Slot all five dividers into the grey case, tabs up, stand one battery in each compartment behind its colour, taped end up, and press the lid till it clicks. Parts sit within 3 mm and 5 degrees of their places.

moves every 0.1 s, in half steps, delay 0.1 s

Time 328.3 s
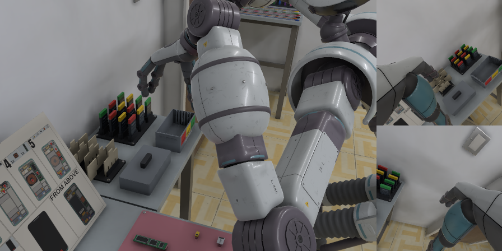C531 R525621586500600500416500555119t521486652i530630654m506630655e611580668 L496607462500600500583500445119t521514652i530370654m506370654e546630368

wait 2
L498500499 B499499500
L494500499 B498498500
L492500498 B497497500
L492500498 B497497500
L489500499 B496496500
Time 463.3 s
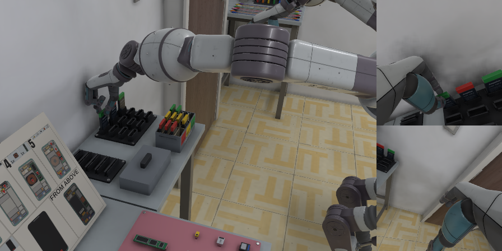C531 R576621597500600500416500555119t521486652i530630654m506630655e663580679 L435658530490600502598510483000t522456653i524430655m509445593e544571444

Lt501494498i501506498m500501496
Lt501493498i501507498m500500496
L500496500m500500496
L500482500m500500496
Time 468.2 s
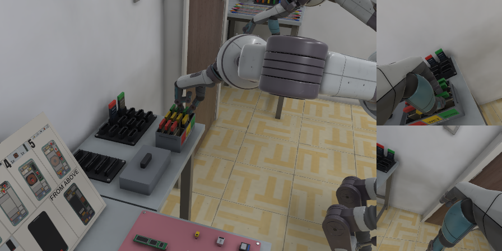C531 R576621597500600500416500555119t521486652i530630654m506630655e663580679 L506659537487599504597514482000t521457653i524429655m509444579e555569422

L503488499t500505500i499495500
L503478499t500504500
L500466500499500497500i499495500m500500502
L490460502498498495500t501499500i500499500m500499505
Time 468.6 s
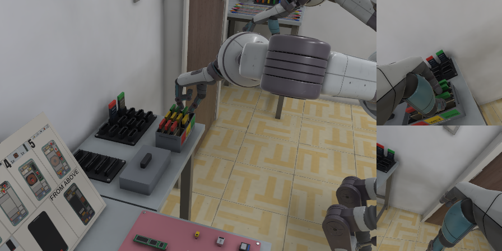C531 R576621597500600500416500555119t521486652i530630654m506630655e663580679 L507656537487599504597514482006t521461653i524425655m509444579e556568421

L460462506498498495500t500498500m500501505
L429468510498500495500t500499500i500500501m500501509
L408482512i500499500m500500505
L396494513m500498504
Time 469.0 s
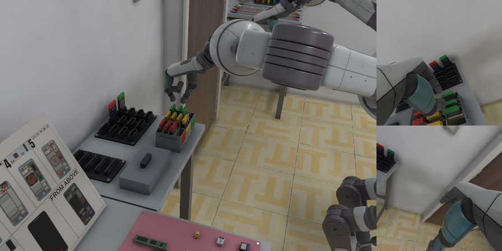C531 R577621597499600500416500555119t521486652i530630654m506630655e663580679 L497648538491600503598510483005t521460653i524424655m509446587e557564423

L391500512m500500503
L390500511m500500503
L391500512e474504549
L391502512m500500502e472508553
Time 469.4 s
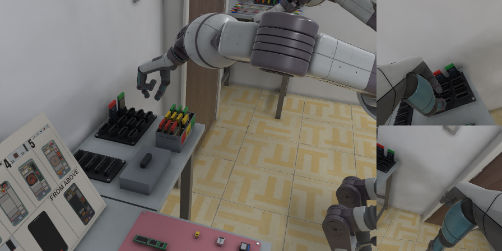C531 R576621597500600500416500555119t521486652i530630654m506630655e663580679 L471648542492600502598509483006t521460653i524423655m509445591e551562436

L389502513e472508557
L391502512m500501501e471512559
L399506512
L411514509
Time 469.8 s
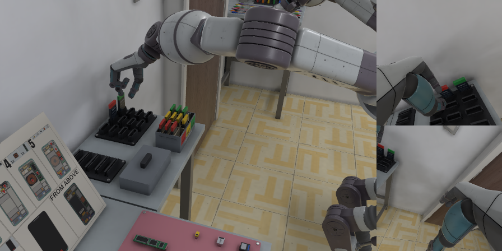C531 R576621597500600500416500555119t521486652i530630654m506630655e663580679 L451648544492600502598508483006t521460653i524423655m509445593e546563445

L443524506
L474528502
L494518499
L498508499
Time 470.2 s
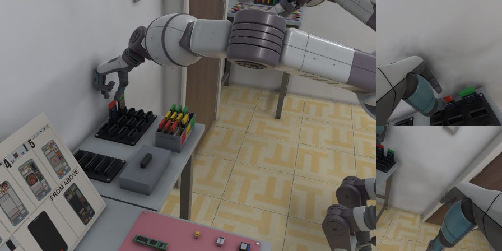C531 R576621597500600500416500555119t521486652i530630654m506630655e663580679 L441653546491600503598509483006t521460653i524423655m509446593e542567453

L500500500499500502500
hold
L500502500
L500510500
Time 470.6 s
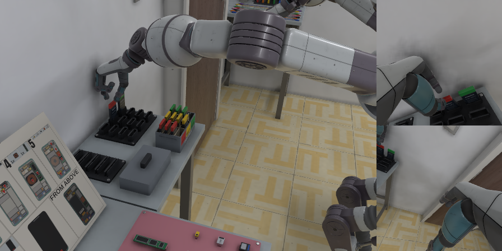C531 R576621597500600500416500555119t521486652i530630654m506630655e663580679 L441653546490600502598510483006t521460653i524423655m509446593e542567454

L503518499
L503522499
L500520500t500499500i500501500
L498512499t500496500i500504500
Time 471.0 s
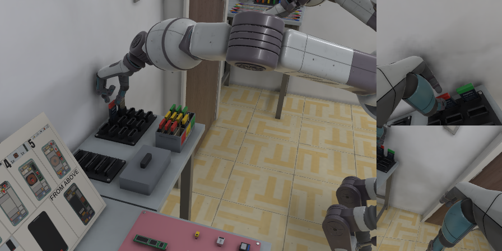C531 R576621597500600500416500555119t521486652i530630654m506630655e663580679 L441657546490600502598510483005t521460653i524423655m509446593e542568454

L500506500
L500502500t500496500i500504500
Lt500497500i501505500
Lt500497500
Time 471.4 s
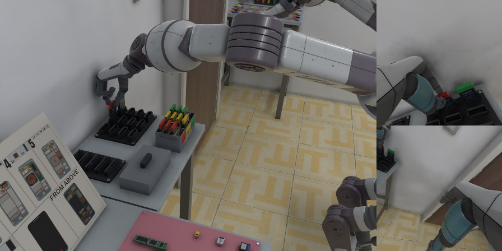C531 R576621597500600500416500555119t521486652i530630654m506630655e663580679 L441658546490600502598510483000t521456653i524428655m509446593e541569454

Lt500501500i500501500
Lt500497499i500503499m500500499
Lt501493498i501507498m500501496
hold
Lt501492498i501507498m500500496
L500498500m500500496
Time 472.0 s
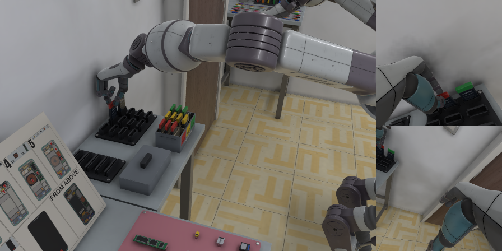C531 R576621597500600500416500555119t521486652i530630654m506630655e663580679 L441658546490600502598510483000t522455653i524430655m509446589e541569454

L500484500m500500496
L500464500m500500496
L500438500
L503418499m500500496
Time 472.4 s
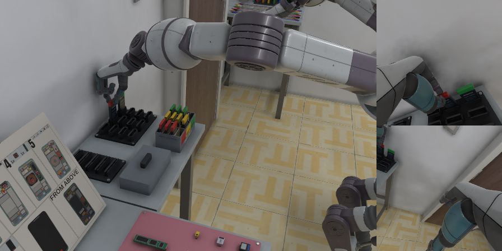C531 R576621597500600500416500555119t521486652i530630654m506630655e663580679 L441653546490600502598510483000t522455653i524430655m509446584e543566453

L509404496
L521404491
L548432474m500499498
L578466456499500502500
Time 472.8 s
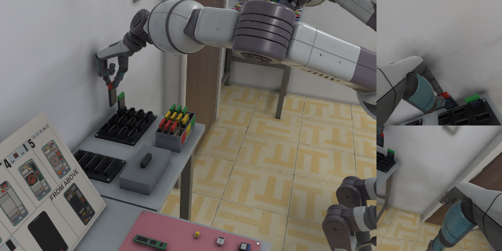C531 R576621597500600500416500555119t521486652i530630654m506630655e663580679 L444634544490599503598510483000t522455653i524430655m509446581e547559447

L594490446501500503500
L597498445501500503500e542514400
L597502445e540526404
L597502445500500500500e543532407
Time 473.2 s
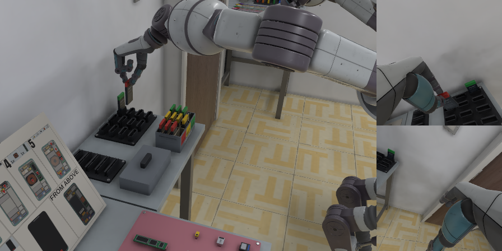C531 R576621596500600500416500554119t521486652i530630654m506630655e663581679 L461631534487599503598513483000t522455653i524430655m509445579e554560431

L598502448500500500500e543540410
L599502446500500500500
L597502445
L597504445498498499500
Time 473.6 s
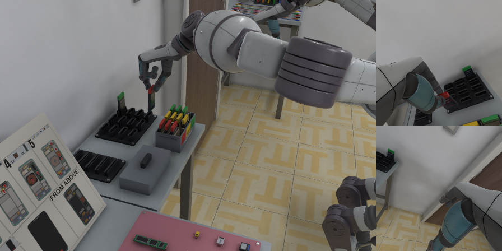C531 R576621597500600499416500555119t521486652i530630654m506630655e663580679 L483631521485599504597515483000t522455653i524430655m509445579e566572406

L591506449499498502500
L580508456
L554518470
L528524486
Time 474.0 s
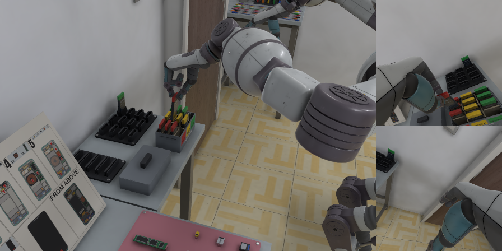C531 R576621597500600500416500555119t521486652i530630654m506630655e663580679 L500632512483598504597517484000t522455653i524430655m509445579e573586395

L509520496
L503508499
hold
hold
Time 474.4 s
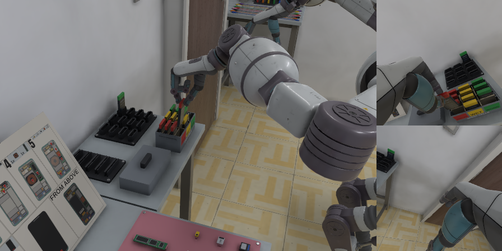C531 R576621597500600500416500555119t521486652i530630654m506630655e663580679 L503635510484599504597516484000t522455653i524430655m509445579e574591393

L500514500
L501530503499500502500
L501546503
L502552501
